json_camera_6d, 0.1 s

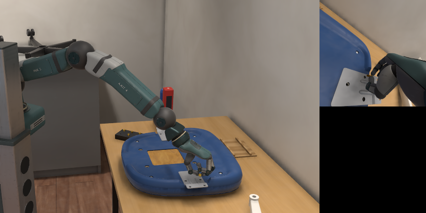R 139 239 1418, 4 97 25, 96 2 -26, 0, tips 18 34 106, 19 55 108, 7 43 70. Base. Camera 787, 3 -94 -34
{"arm": {"position": [0.139, 0.239, 1.418], "rotation": [0.259, -0.251, 0.933, 0.965, 0.023, -0.262], "gripper": 0.000, "thumb": [0.018, 0.034, 0.106], "index": [0.019, 0.055, 0.108], "middle": [0.007, 0.043, 0.070]}, "base": [0.000, 0.000, 0.000]}

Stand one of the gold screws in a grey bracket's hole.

{"arm": {"position": [0.139, 0.237, 1.418], "rotation": [0.173, -0.181, 0.968, 0.983, -0.026, -0.181], "gripper": 0.000, "thumb": [0.018, 0.035, 0.106], "index": [0.019, 0.055, 0.108], "middle": [0.007, 0.043, 0.070]}, "base": [0.000, 0.000, 0.000]}
